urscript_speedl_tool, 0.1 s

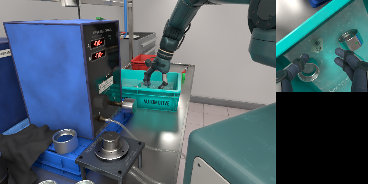R 62 276 705, -29 96 4, -68 -24 69, 44, tips 0 -30 122, 10 29 123, -10 28 123. Camera 1187, 0 39 92, 100 0 0

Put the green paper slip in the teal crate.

speedl(in_tool([0.021, -0.011, -0.205, 0.00, 0.00, 0.00]), a=5)
rq_move(150)
set_thumb([0.000, 0.000, 0.000])
set_index([0.000, 0.000, 0.000])
set_middle([0.000, 0.000, 0.000])
